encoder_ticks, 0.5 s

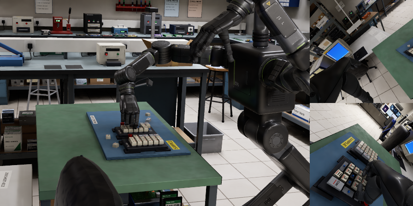R joints 96 30 -105 78 122 -54 -56, 523 -74 41, 1 -7 -100, -2 100 -7, 13, tips 17 26 106, 18 64 104, 7 43 74, -10 40 66, -22 39 60. L joints 123 72 -68 91 88 -105 18, 417 443 412, 0 0 -100, -100 0 0, 96, tips 15 12 123, 21 -106 124, 4 -106 125, -13 -107 122, -28 -104 102. Torso joints 253. Base. Camera 909 1575 589, -27 -93 -25, -96 27 4
3138,2387,850,2934,3439,1435,1408,13,17,26,106,18,64,104,7,43,74,-10,40,66,-22,39,60,3452,2864,1276,3080,3045,856,2255,96,15,12,123,21,-106,124,4,-106,125,-13,-107,122,-28,-104,102,253,0,0,2048

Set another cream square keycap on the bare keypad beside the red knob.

3106,2257,890,2656,3504,1360,1321,11,17,28,107,17,66,108,7,43,75,-10,40,66,-21,39,60,3454,2864,1276,3078,3045,855,2254,96,15,12,123,21,-106,124,4,-106,125,-13,-107,122,-28,-104,102,253,0,0,2048
